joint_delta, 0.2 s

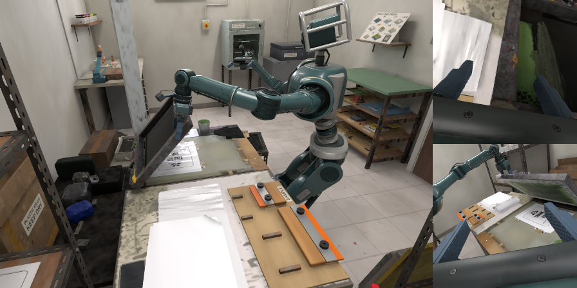R joints 43 41 -1 92 -55 88 -43, 467 -229 375, 7 100 -7, 100 -8 -5, 110. L joints 113 63 -101 72 -91 91 39, 532 494 269, 21 11 -97, 51 -86 1, 90. Torso joints 373. Base. Camera 88 1324 701, 28 -84 -47, -95 -31 -2

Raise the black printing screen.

L500500500500500500500506 B500500500
